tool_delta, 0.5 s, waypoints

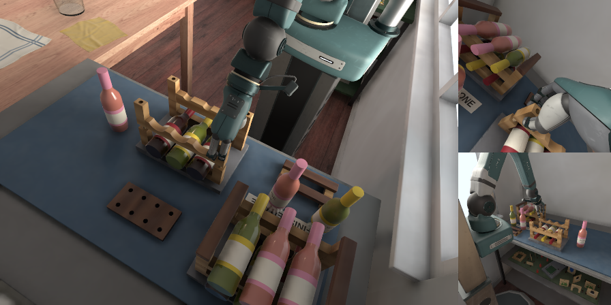R 47 455 335, -5 100 3, -47 0 -88, 20, tips 15 28 124, 24 62 126, 7 64 125. Base. Camera 1427, 11 81 58, 99 -13 0

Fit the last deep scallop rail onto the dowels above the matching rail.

R500500500500500500483t500508498i499493499m500496499 B500500500
